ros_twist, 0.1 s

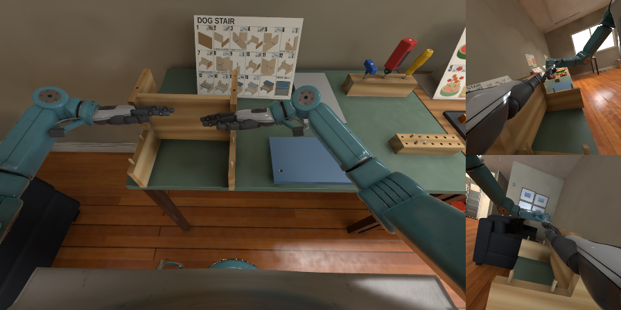R 460 8 936, -35 48 -81, 31 87 38, 28, tips 56 104 74, 26 141 100, 4 153 102. L 471 252 944, -26 -55 -79, -45 80 -41, 29, tips 56 -104 74, 27 -143 97, 4 -153 102. Base. Camera 133 1 1369, 56 1 -83, 2 -100 0

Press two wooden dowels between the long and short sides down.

right_twist: {linear: {x: -0.013, y: 0.063, z: -0.141}, angular: {x: 0.09, y: -0.01, z: 0.14}}
right_gripper: {position: 0.029}
right_thumb: {thumb_x: 0.000, thumb_y: 0.000, thumb_z: 0.000}
right_index: {index_x: 0.000, index_y: 0.000, index_z: 0.000}
right_middle: {middle_x: 0.000, middle_y: 0.000, middle_z: 0.000}
left_twist: {linear: {x: 0.004, y: -0.002, z: -0.158}, angular: {x: 0.00, y: 0.06, z: -0.09}}
left_gripper: {position: 0.030}
left_thumb: {thumb_x: 0.000, thumb_y: 0.000, thumb_z: 0.000}
left_index: {index_x: 0.000, index_y: 0.000, index_z: 0.000}
left_middle: {middle_x: 0.000, middle_y: 0.000, middle_z: 0.000}
cmd_vel: {linear: {x: 0.000, y: 0.000}, angular: {z: 0.00}}
